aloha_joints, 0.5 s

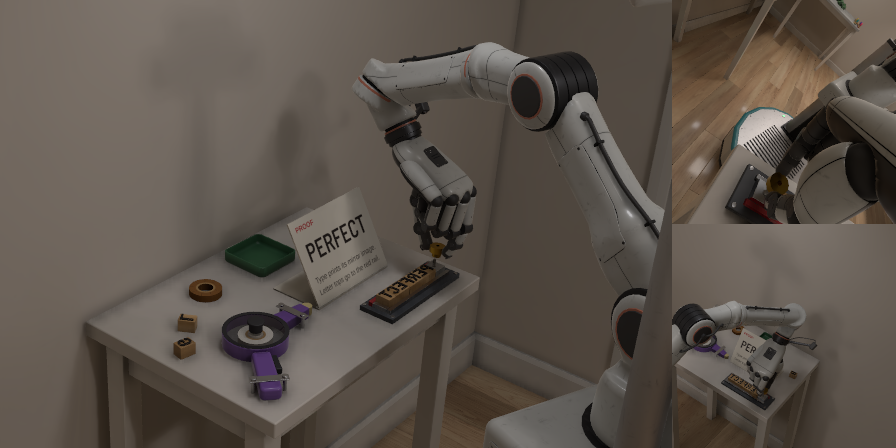R joints -4 43 71 -56 130 114, 598 -18 70, -4 4 -100, -92 -38 2, 9, tips 21 45 176, 22 88 178, 9 64 89, -14 60 80, -31 59 72. Torso joints 418. Camera -776 1040 993, 76 -47 -46, -50 -87 6
[-0.064, 0.754, 1.231, -0.982, 2.261, 1.998, 0.07, 0.021, 0.045, 0.176, 0.022, 0.088, 0.178, 0.009, 0.064, 0.089, -0.014, 0.060, 0.080, -0.031, 0.059, 0.072, 0.418]

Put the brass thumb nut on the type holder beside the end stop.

[-0.062, 0.765, 1.226, -0.978, 2.262, 1.992, 0.00, 0.024, 0.059, 0.172, 0.024, 0.074, 0.173, 0.009, 0.064, 0.089, -0.015, 0.061, 0.079, -0.030, 0.059, 0.072, 0.418]
